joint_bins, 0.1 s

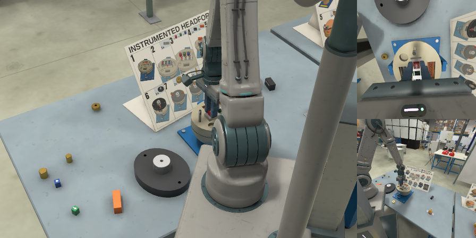R joints 68 20 -2 139 1 21 -115, 174 -304 154, 0 0 -100, 71 -71 0, 20. Torso joints 598. Base. Camera 22 767 1079, 17 -73 -66, -97 -24 1

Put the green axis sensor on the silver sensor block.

128 127 128 128 128 129 128 69 128 128 128 128
